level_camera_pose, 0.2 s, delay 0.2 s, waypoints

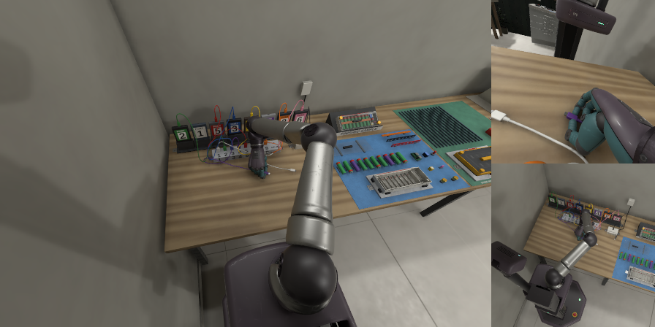R 93 764 524, 32 94 -12, -25 -4 -97, 1, tips 18 36 105, 18 58 107, 7 44 67, -10 41 60, -21 40 54. Base. Camera 759, 0 79 61, 100 0 0
R523691381532594488475496403001t500500500i500500500m500500500r500500500l500500500 B500500500

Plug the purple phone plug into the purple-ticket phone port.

R523692381532594488475496403000t503521488i505480488m500501497r499501498l500501498 B499500500
